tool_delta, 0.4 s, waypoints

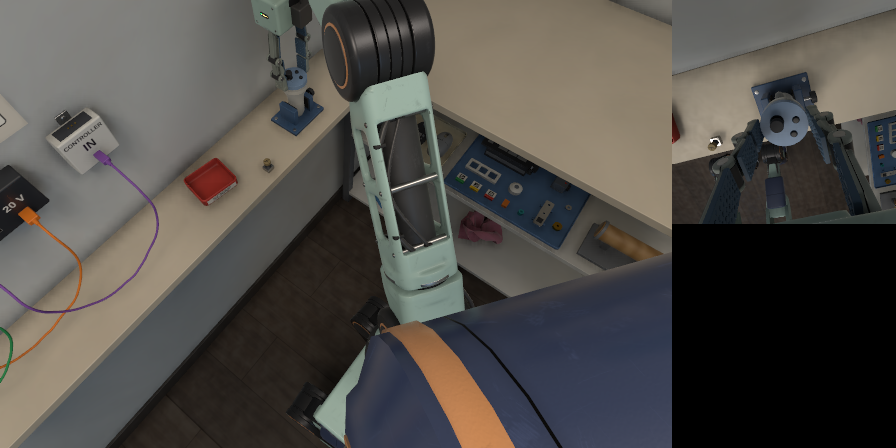R -90 627 676, 0 100 0, 61 0 79, 54. Base. Camera 756, 0 89 46, 100 0 0

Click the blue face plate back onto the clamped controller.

R500500500500500500518 B500500500
